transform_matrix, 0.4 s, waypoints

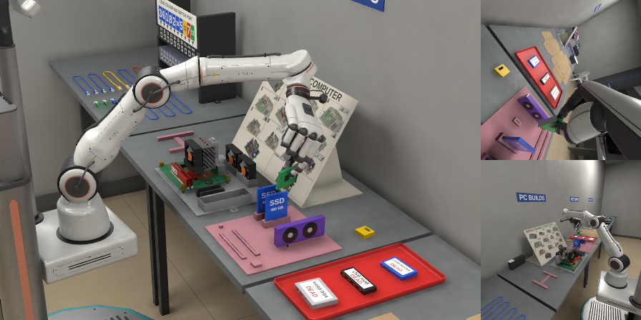R 499 -442 1002, -46 2 -89, -12 -99 4, 0, tips 15 59 175, 23 79 177, 9 64 90, -14 61 80, -31 59 72. Base. Camera -630 -1909 1888, 50 76 -42, 84 -55 0
matrix: 0.879 -0.122 -0.461 0.499 -0.126 -0.992 0.022 -0.442 -0.460 0.039 -0.887 1.002; gripper: 0.000; thumb: 0.015 0.059 0.175; index: 0.023 0.079 0.177; middle: 0.009 0.064 0.090; ring: -0.014 0.061 0.080; little: -0.031 0.059 0.072
base: 0.000 0.000 0.000

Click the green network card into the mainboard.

matrix: 0.875 -0.123 -0.469 0.463 -0.125 -0.992 0.026 -0.344 -0.468 0.035 -0.883 1.013; thumb: 0.027 0.098 0.156; index: 0.031 0.041 0.157; middle: 0.009 0.063 0.090; ring: -0.014 0.060 0.079; little: -0.030 0.059 0.073
